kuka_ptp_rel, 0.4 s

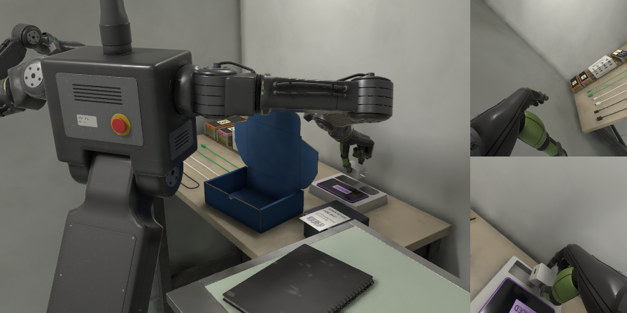R joints 82 73 -108 104 32 -57 89, 496 -448 891, 8 -8 -99, 84 -53 11, 18, tips 15 24 124, 16 70 125, 7 45 62, -10 43 56, -22 42 51. L joints -23 67 54 126 86 -66 -6, 400 394 1139, 40 -3 -92, -84 39 -38, 96, tips 15 12 123, 21 -106 124, 4 -106 125, -13 -107 122, -28 -104 102. Torso joints 459. Base. Camera -889 -640 1495, 85 35 -38, 37 -93 -3

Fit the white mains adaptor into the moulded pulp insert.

R: PTP_REL {A1 -1.32, A2 -11.58, A3 1.65, A4 -7.52, A5 4.29, A6 -10.03, A7 1.27}
R: GRIP(2.6)
L: PTP_REL {A1 0.00, A2 -0.19, A3 0.24, A4 0.20, A5 0.02, A6 -0.21, A7 0.01}
